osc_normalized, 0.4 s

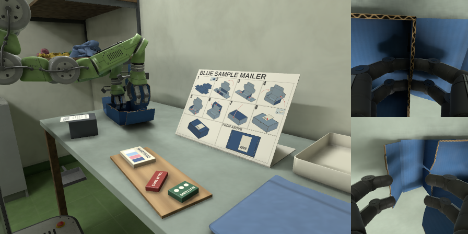R 511 -156 925, 3 22 -98, 8 97 22, 44, tips 19 -31 131, 18 30 131, -18 30 130, -18 -30 130. L 546 145 824, 1 -1 -100, 8 100 0, 0, tips 18 9 128, 18 -6 129, -18 -7 129, -18 7 129. Base. Camera 27 -1114 1141, 57 78 -27, 80 -60 -2

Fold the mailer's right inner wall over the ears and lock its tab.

[-0.004, -0.148, 0.011, 0.056, 0.005, 0.000, 0.29, 0.000, 0.000, 0.000, 0.000, 0.000, 0.000, 0.000, 0.000, 0.000, 0.000, 0.000, 0.000, 0.002, -0.001, 0.019, 0.000, 0.000, 0.000, 1.00, 0.000, 0.000, 0.000, 0.000, 0.000, 0.000, 0.000, 0.000, 0.000, 0.000, 0.000, 0.000, 0.000, 0.000, 0.000]
